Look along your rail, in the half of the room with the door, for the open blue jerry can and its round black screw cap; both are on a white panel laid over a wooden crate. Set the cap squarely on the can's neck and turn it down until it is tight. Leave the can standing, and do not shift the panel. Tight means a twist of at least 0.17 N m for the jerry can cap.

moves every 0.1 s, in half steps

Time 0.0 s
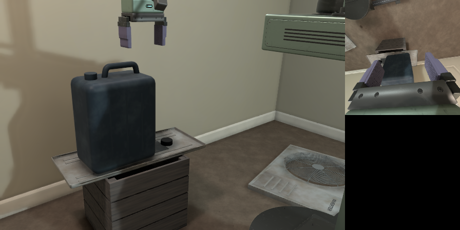C520 R481524452500600500421500438094e506475455

hold
R502500514500494500500
R507500538500484500500
R510500564500474500500
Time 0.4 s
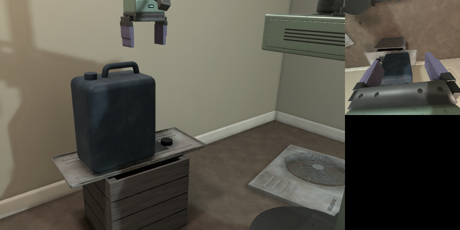C520 R482524458500600500427500432094e507475458

R513500585500464500500
R515500597500458500500
R515500602500456500500
R513500601502458501500
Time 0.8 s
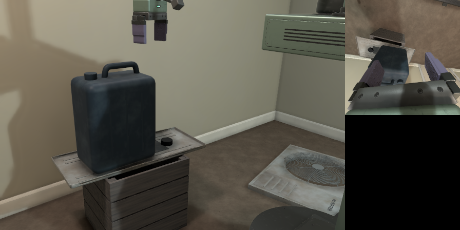C520 R485524480500600499452499412094e509475476

R513500601502458501500
R516500600503458499500
R516500600503458499500
R515500602500458500500
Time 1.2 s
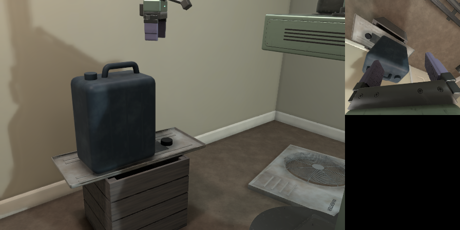C520 R487524499500600500479500402094e512475493

R515500602500458500500
R515500602503458499500
R515500602503458499500
R515500602502458501500
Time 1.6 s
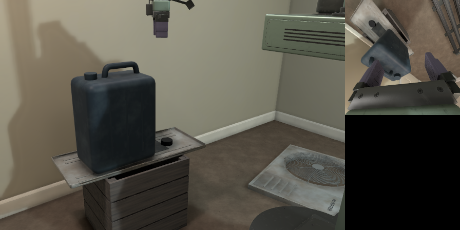C520 R490524522500600499511499401094e513475512

R513500601502458501500
R513500601503458499500
R515500602503456499500
R516500600500456500500
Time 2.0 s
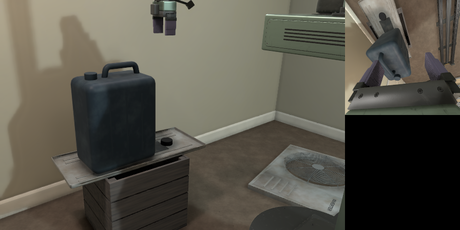C520 R494524547500600499547500412094e515475531

R514500599500458500500
R513500601502458501500
R514500603503458499500
R515500602503458499500
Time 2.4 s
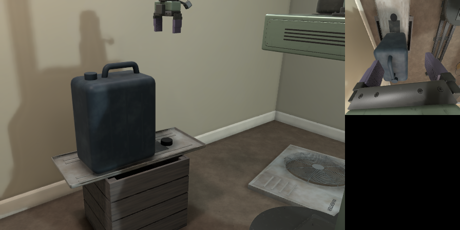C520 R496524566500600499570500429094e516475551

R513500601502458501500
R512500589500464500500
R509500570500472500500
R507500543502482501500
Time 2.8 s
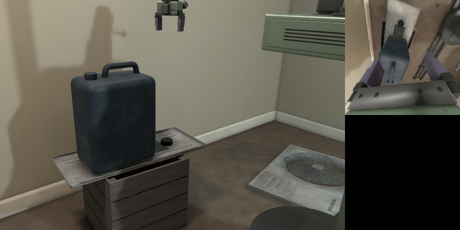C520 R499524587500600499588500452094e517475568

R503500517
hold
R500500500501500498500
hold
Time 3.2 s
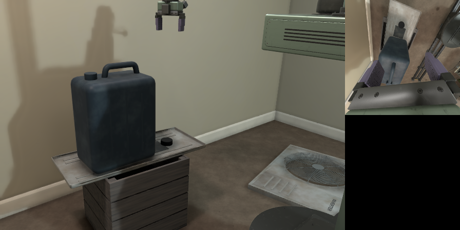C520 R499524588500600500589500454094e517475570

hold
R500502500
R500508500
R498516499e500516500
R498522499e500522500
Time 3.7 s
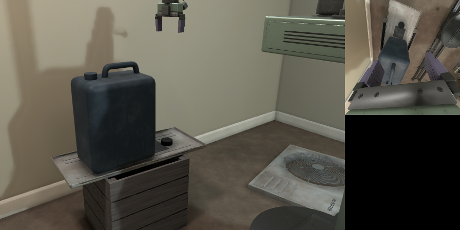C520 R499526588500600500589500454094e517477570

R500530500e500530500
R500536500e502536501
R500544500e502540501
R500550500e500542500
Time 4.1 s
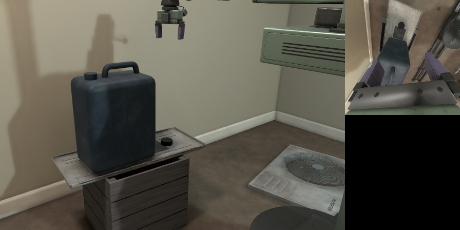C520 R499532588500600500589500454094e517485570

R500556500e502544501
R500554500e500542500
R500554500e500542500
R500556500e500542500
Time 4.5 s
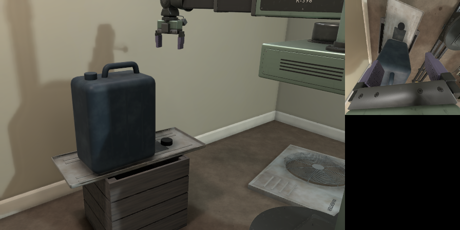C520 R499544588500600500589500454094e517495570

R500554500e500542500
R500556500e500542500
R500556500e500542500
R500556500e500542500
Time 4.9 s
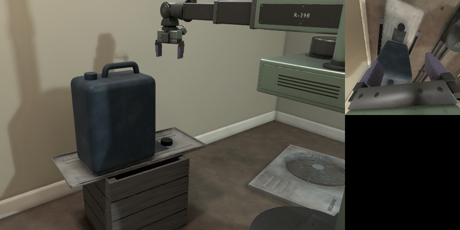C520 R499552588500600500589500454094e517505570

R500556500e500542500
R500558500e500542500
R500558500e500542500
R500558500e500542500
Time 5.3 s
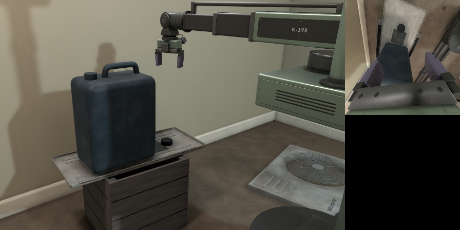C520 R499562588500600500589500454094e517515570

R500556500e500542500
R500556500e500542500
R500556500e500542500
R500556500e500542500
